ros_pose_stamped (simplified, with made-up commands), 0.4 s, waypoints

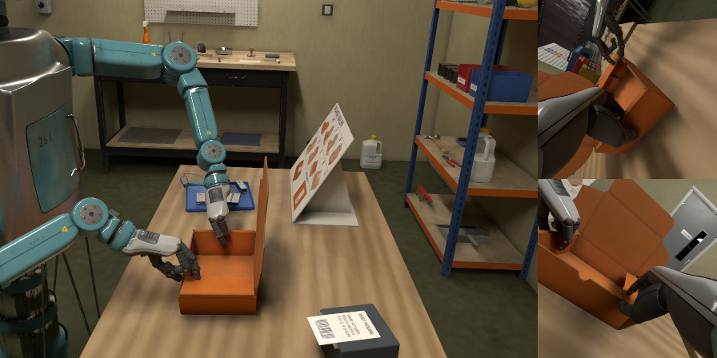R 410 -125 70, 32 10 -94, 95 -4 32, 3, tips 18 48 120, 14 88 126, 6 43 75. L 485 86 41, 25 -3 -97, -11 99 -6, 3, tips 14 -35 125, 16 -60 124, 6 -46 58. Base. Camera 596 -995 657, 0 93 -38, 100 2 4
right_pose: {position: {x: 0.4100, y: -0.1249, z: 0.0696}, orientation: {x: 0.704, y: 0.690, z: 0.149, w: 0.078}}
right_gripper: {position: 0.0028}
right_thumb: {thumb_x: 0.0179, thumb_y: 0.0478, thumb_z: 0.1201}
right_index: {index_x: 0.0142, index_y: 0.0877, index_z: 0.1258}
right_middle: {middle_x: 0.0062, middle_y: 0.0435, middle_z: 0.0746}
left_pose: {position: {x: 0.4854, y: 0.0861, z: 0.0413}, orientation: {x: -0.060, y: 0.990, z: -0.024, w: 0.126}}
left_gripper: {position: 0.0028}
left_thumb: {thumb_x: 0.0139, thumb_y: -0.0351, thumb_z: 0.1246}
left_index: {index_x: 0.0159, index_y: -0.0603, index_z: 0.1239}
left_middle: {middle_x: 0.0065, middle_y: -0.0455, middle_z: 0.0583}
base: {forward: 0.0000, left: 0.0000, turn_left: 0.000}

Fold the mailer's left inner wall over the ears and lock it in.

right_pose: {position: {x: 0.4106, y: -0.1247, z: 0.0679}, orientation: {x: 0.704, y: 0.690, z: 0.147, w: 0.076}}
right_gripper: {position: 0.0008}
right_thumb: {thumb_x: 0.0180, thumb_y: 0.0483, thumb_z: 0.1199}
right_index: {index_x: 0.0146, index_y: 0.0851, index_z: 0.1261}
right_middle: {middle_x: 0.0062, middle_y: 0.0436, middle_z: 0.0748}
left_pose: {position: {x: 0.4834, y: 0.0868, z: 0.0482}, orientation: {x: -0.050, y: 0.986, z: -0.090, w: 0.128}}
left_gripper: {position: 0.0183}
left_thumb: {thumb_x: 0.0149, thumb_y: -0.0228, thumb_z: 0.1236}
left_index: {index_x: 0.0154, index_y: -0.0701, index_z: 0.1250}
left_middle: {middle_x: 0.0064, middle_y: -0.0430, middle_z: 0.0704}
base: {forward: 0.0000, left: 0.0001, turn_left: 0.000}
